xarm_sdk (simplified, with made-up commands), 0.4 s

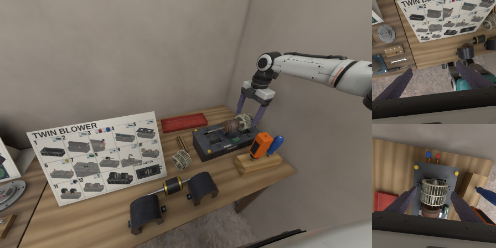R 547 -434 170, 0 0 -100, -99 -12 0, 100. L 329 320 388, 0 0 -100, 0 -100 0, 128. Base. Camera 151 -21 562, 72 -19 -67, -25 -97 0
right.set_servo_cartesian([547.2, -434.2, 170.5, -180.0, 0.0, -83.2])
right.set_gripper_position(665)
left.set_servo_cartesian([329.2, 320.2, 388.0, 180.0, 0.0, 0.1])
left.set_gripper_position(850)
base.move(0.0, 0.0, 0.0)

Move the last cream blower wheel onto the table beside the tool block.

right.set_servo_cartesian([547.3, -433.9, 141.1, -179.9, -0.1, -83.2])
left.set_servo_cartesian([329.2, 320.3, 388.0, 180.0, 0.0, 0.1])
